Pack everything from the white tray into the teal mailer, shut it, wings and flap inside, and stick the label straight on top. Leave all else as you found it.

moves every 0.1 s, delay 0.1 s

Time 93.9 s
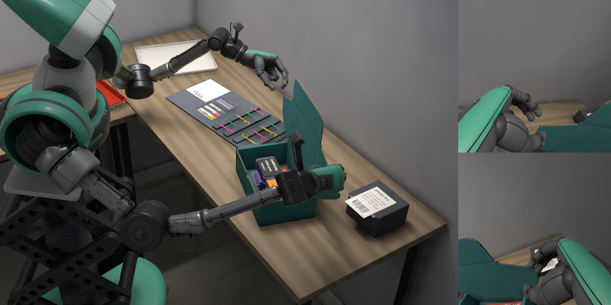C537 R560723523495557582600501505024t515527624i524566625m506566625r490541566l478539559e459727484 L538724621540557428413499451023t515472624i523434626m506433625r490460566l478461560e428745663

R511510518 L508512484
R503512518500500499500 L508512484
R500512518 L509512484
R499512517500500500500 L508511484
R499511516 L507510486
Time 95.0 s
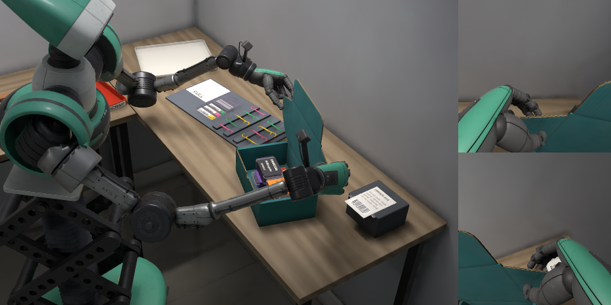C537 R563731535496557582600500505021t515528624i524565625m506564625r490541566l478539559e460729490 L544732611539557428412500452020t515471624i523436626m506435625r490460566l478461560e432748657

Rt500504500i500495500m500495500 Lt500496500i500506500m500505500
Rt500503500i500495500m500495500 Lt500496500i500506500m500505500
Rt500503500i500495500m500495500 Li500506500m500505500
Rt500504500i500495500m500495500 Lt499496500i500507500m500505500
Rt500504500i500494500m500495500 Lt499496500m500505499
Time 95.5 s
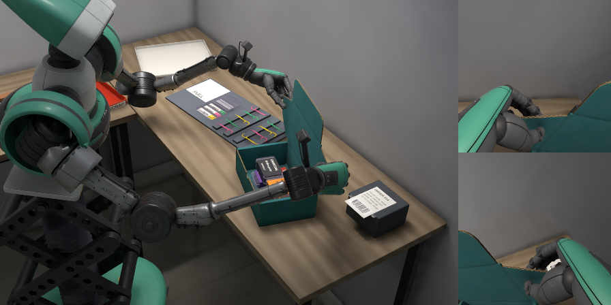C537 R563731535496557582600500505006t515534624i524556626m506556626r490541566l478539559e459729490 L544732611539557428412500452004t515464624i524446626m506444626r490460566l478461560e432748657

Rt500504500i500494500m500495500 Lt500496500m500506499
Rt500504500m500498499 Lt500498499i500504498m500501499
Rt500502499i499498499m500498499 Lt501493497i499505498m500503498r500500499l501500499
Rt501506498i499497498m500496498r500500498l500500499 Lt502488495i498506497m500505497r500500497l501500497
Rt501511496i498495498m500494497r500500497l501500497 Lt502487496i498507498
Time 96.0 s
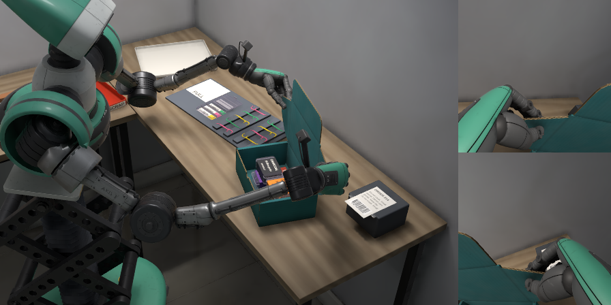C537 R563731535496557582600500505001t515537624i524551626m506553626r490541566l478539559e460729490 L544733611539557428412500452000t515462624i524450625m506446625r490460565l479461559e432748657

Rt501512496i498495498m499494497 Lr500500497l501500497
Rt501512496i498494498m499493497r500500497l501501497 Lr500500497l501499497
Rr500500497
Rr500500497l500500498 Lr500500497l500500498
Rr500500497l500500498 Ll500500498
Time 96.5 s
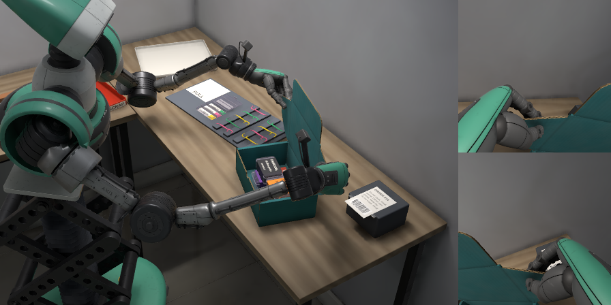C537 R563731535496557582600500505000t515538624i523550625m506552626r490541561l479540555e460729490 L544733611539557428412500452000t515462624i524450626m506446625r490460561l479460555e432748657

Lr500499497l500500498
R499500500500501500500i499495498r500501497l500501498 L500500500500499500500
R498500499500504500500 L498500499500496500500r500499498l500499499
R495500499500508500500 L496500499500493500500
R492500499500514500500r499501499l500501499 L494501498500489500500
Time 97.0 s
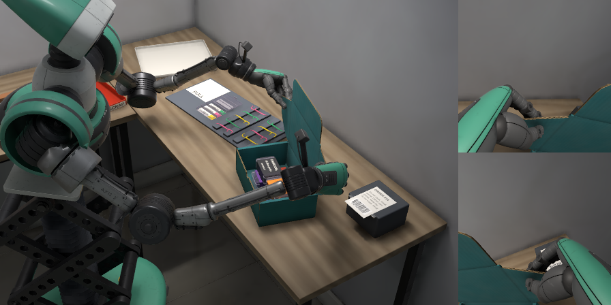C537 R562731535500557582600500500000t515538624i523550625m506552626r491541557l479541552e457732489 L543733611543557430415500448000t515462624i524450626m507446625r490459557l478459552e431749655

R490501499501518500500 L493501498500485500500r499499499l500499499
R489501500501519500500 L492501497500483500500
R489501500501519500500i499496498m500493496r500501499l500500499 L492502497500483500500
R490500501500519500500 L493502497500483500500
R490500502500520500500 L493502496500482500500
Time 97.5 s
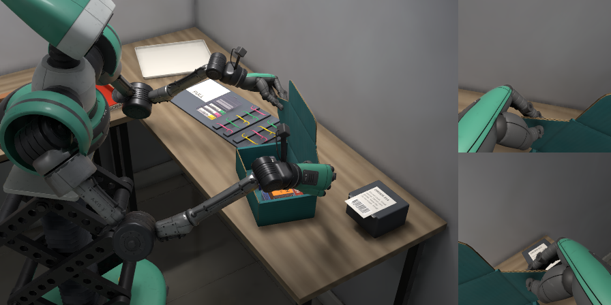C537 R558731534527556578595500468000t514538624i523550625m507554626r490543556l478542551e447743487 L540733609560556444432500427000t515462624i524450626m507446625r490458556l478458551e429754647

R491500503500520500500i499497499m498490495 L493502495500480500500
R491501504501520500500 L493503494500480500500
R491500505501519501500 L494503493500480501500
R492501506500519501500e494511518 L495503493500480501500t504487495i498505498m499506497r500499500
R492501507500520501500t505510497e497507514 L496503491500479501500e514499480
